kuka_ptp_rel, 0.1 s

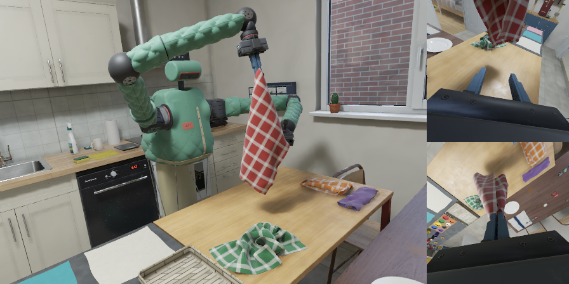R joints 124 32 -90 94 -74 99 -95, 760 -77 721, 26 0 -97, 37 93 10, 3. L joints 90 64 -101 126 104 -15 -23, 685 121 339, 35 -85 -39, -93 -38 0, 50. Torso joints 693. Base. Camera 1498 -898 707, -77 60 -23, 63 78 -8

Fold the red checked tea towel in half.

R: PTP_REL {A1 -0.01, A2 -0.02, A3 0.03, A4 -0.09, A5 0.10, A6 -0.12, A7 -1.29}
R: GRIP(5.2)
L: PTP_REL {A1 -0.18, A2 -0.03, A3 0.07, A4 -0.02, A5 -0.03, A6 0.32, A7 -0.25}
